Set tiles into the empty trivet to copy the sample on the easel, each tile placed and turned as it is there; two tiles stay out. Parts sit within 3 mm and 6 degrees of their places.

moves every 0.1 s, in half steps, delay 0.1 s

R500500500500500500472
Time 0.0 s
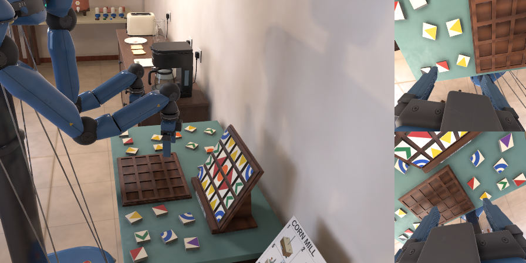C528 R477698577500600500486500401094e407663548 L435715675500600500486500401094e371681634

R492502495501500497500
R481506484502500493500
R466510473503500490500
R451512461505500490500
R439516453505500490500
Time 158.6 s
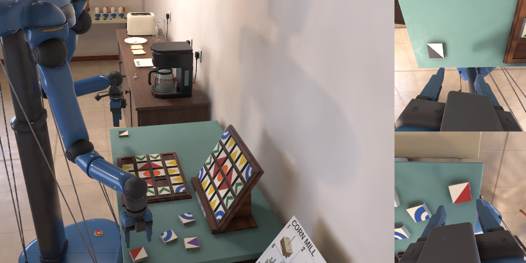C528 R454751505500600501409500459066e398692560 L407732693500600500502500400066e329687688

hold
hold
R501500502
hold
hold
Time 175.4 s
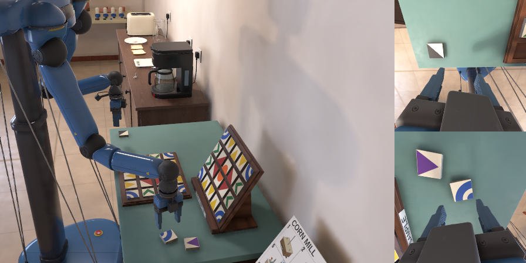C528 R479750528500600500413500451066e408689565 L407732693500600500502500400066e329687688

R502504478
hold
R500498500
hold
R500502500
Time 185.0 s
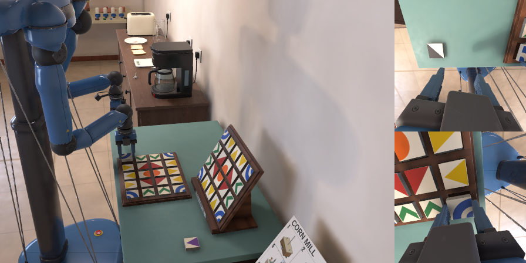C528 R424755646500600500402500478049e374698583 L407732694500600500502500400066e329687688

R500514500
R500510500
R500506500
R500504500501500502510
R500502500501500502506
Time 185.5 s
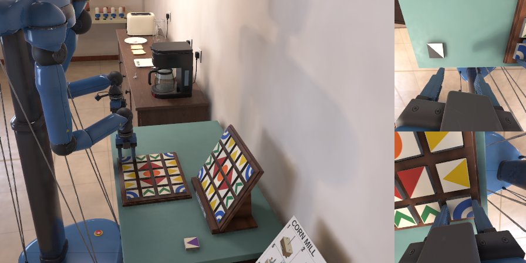C528 R424757646500600500402500478049e374698583 L407732693500600500502500400066e329687688

hold
hold
hold
hold
R500496500
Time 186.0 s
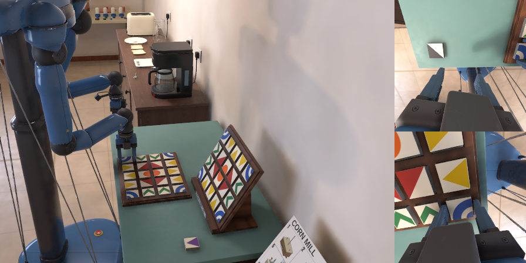C528 R425758646500600500402500478055e374698584 L407732694500600500502500400066e329687688

R499484498
R499472496
R495464487498502501500
R490460474498504501511
R484458453500504500500
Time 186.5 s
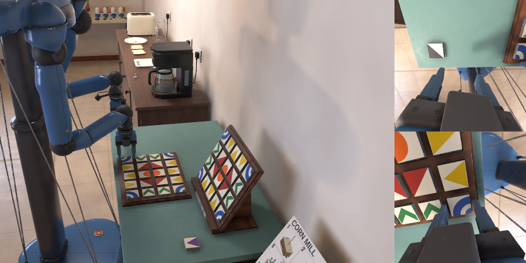C528 R424751644499600500402499479055e373698582 L407732694500600500502500400066e329687688

R476460432500506500500
R469462420500508500500
R466466412500510500500
R464468409497510499500
R466470408497510499500
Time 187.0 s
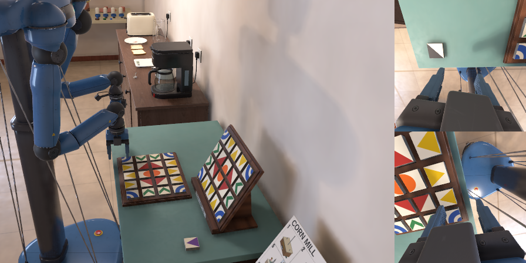C528 R415739621500600500401500487066e357695568 L407732693500600500502500400066e329687688

R468472414500508500500
R470474422500508500500
R475480437498506501500
R483486455498504501500
R493494477
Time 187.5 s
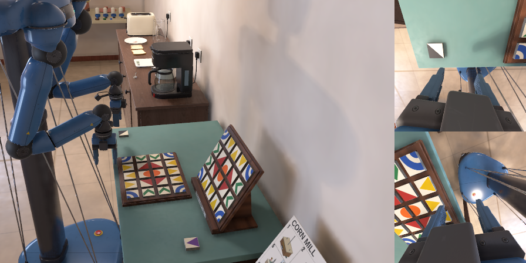C528 R408733602500600501400500494066e339688564 L407732693500600500502500400066e329687688

hold
R500500500
R500500500
hold
hold
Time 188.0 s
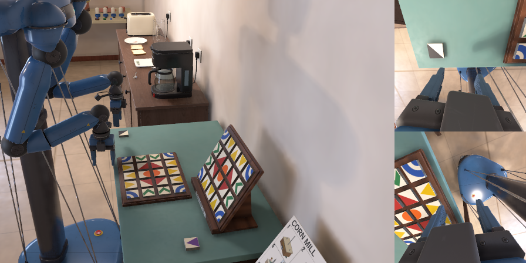C528 R408733601500600500400500494066e338688564 L407732693500600500502500400066e329687688

hold
hold
hold
hold
hold
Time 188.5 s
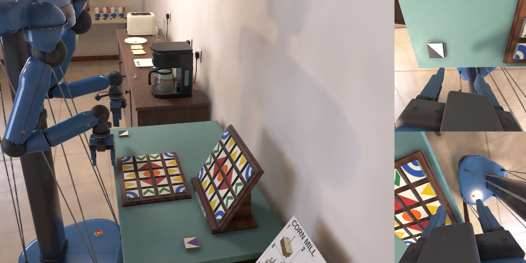C528 R408733601500600500400500494066e338688564 L407732694500600500502500400066e329687688

hold
hold
hold
hold
hold
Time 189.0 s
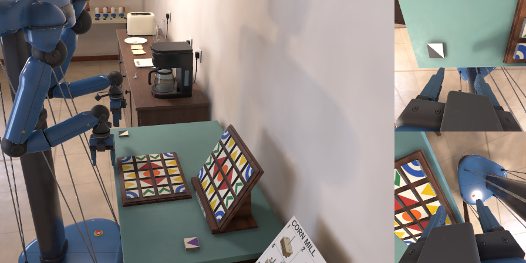C528 R408733601500600500400500494066e338688564 L407732693500600500502500400066e329687688

done
